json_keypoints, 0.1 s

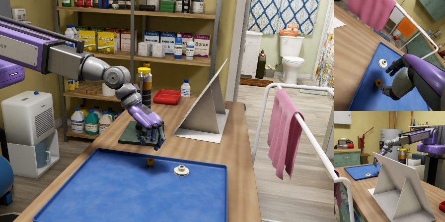R 716 -27 88, 0 0 -100, 97 -22 0, 33, tips 15 23 122, 24 72 123, 6 71 123, -8 31 74, -18 31 67. Base. Camera 908 -838 503, -17 92 -34, 98 19 5
{"arm": {"points": [715.8, -27.0, 208.5, 690.0, -21.1, 88.5, 741.7, -33.0, 88.5], "thumb": [14.7, 23.3, 121.6], "index": [23.6, 71.6, 122.9], "middle": [6.2, 71.1, 122.9], "ring": [-8.4, 30.5, 74.0], "little": [-18.0, 31.0, 67.1]}, "base": [0.0, 0.0, 0.000]}

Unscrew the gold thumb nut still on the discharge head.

{"arm": {"points": [716.2, -26.6, 210.7, 690.4, -20.8, 90.7, 741.9, -32.6, 90.7], "thumb": [14.9, 23.6, 121.5], "index": [23.6, 71.5, 122.9], "middle": [6.2, 71.2, 122.8], "ring": [-8.9, 31.5, 76.9], "little": [-17.6, 32.5, 70.1]}, "base": [0.0, 0.1, 0.000]}
